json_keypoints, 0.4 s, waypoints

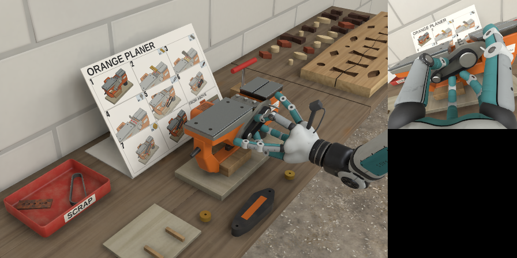R 669 -402 130, 100 -2 2, 2 -28 -96, 32, tips 0 -25 146, 89 -29 145, 14 20 146, -13 17 146, -90 -29 145. Base. Camera 237 390 698, 53 -65 -54, -78 -63 0
{"arm": {"points": [549.0, -399.5, 126.6, 668.4, -395.1, 154.3, 669.3, -409.7, 104.8], "thumb": [0.0, -25.3, 146.1], "index": [89.3, -29.1, 145.5], "middle": [14.3, 19.6, 145.7], "ring": [-13.0, 17.5, 145.9], "little": [-89.6, -29.2, 144.7]}, "base": [0.0, 0.0, 0.000]}

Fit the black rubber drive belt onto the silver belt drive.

{"arm": {"points": [549.9, -399.3, 127.0, 669.3, -393.6, 159.3, 670.4, -410.9, 100.6], "thumb": [0.0, -31.6, 146.4], "index": [89.9, -28.9, 144.7], "middle": [18.0, 24.4, 146.1], "ring": [-16.3, 22.2, 146.2], "little": [-90.1, -29.4, 144.5]}, "base": [0.1, -0.1, 0.000]}
